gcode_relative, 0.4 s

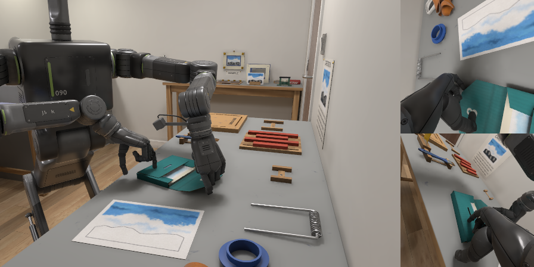R 377 78 830, 9 7 -99, 38 92 10, 50, tips 15 3 124, 15 91 126, 6 44 75, -10 40 66, -21 39 59. L 556 176 820, -33 30 -90, -86 29 41, 37, tips 15 -11 113, 15 -83 114, 6 -44 75, -10 -40 66, -21 -39 60. Base. Camera 1109 -301 1177, -73 62 -29, 64 77 0

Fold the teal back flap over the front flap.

T1 G91 G1 X-0.3 Y0.4 Z0.1 A0.0 B0.0 C0.0 S34.5
T1 M100 (index) -0.4 -0.9 -0.8
T2 G91 G1 X-13.7 Y4.9 Z12.3 A0.0 B0.6 C-0.3 S36.9
